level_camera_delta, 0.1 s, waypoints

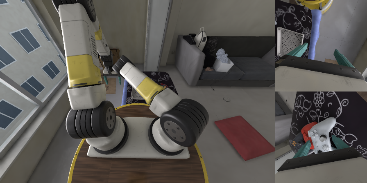R 233 778 579, 30 82 48, -42 57 -71, 88. L -221 580 626, 0 100 0, -100 0 2, 110. Camera 840, 0 75 67, 100 0 0

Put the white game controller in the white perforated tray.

R500499500500500500460 L500500500500500500500
